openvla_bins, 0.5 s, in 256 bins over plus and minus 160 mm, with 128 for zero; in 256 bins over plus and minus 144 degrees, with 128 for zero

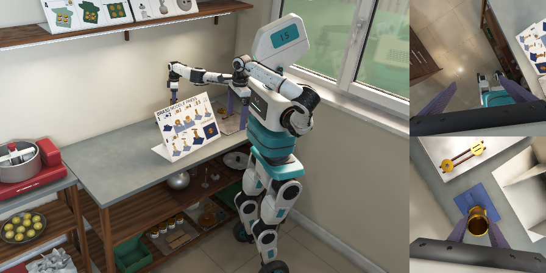R -201 -212 2381, -5 85 52, 8 53 -85, 51. L 137 -76 1602, -5 85 53, -33 -51 80, 128. Base. Camera 1222, 5 -85 -52

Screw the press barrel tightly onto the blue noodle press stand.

128 128 128 128 134 132 139 128 128 128 128 128 128 255 128 128 128
